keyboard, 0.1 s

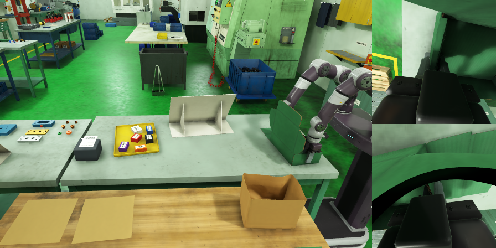R 633 829 1316, 9 100 1, -16 0 99, 7. L 682 812 1075, 0 100 2, -17 -2 99, 24. Base. Camera 1695, 1 49 87, 100 -2 0

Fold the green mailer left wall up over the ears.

R> x7 L> d1 f1 s2 k1 j3 x10
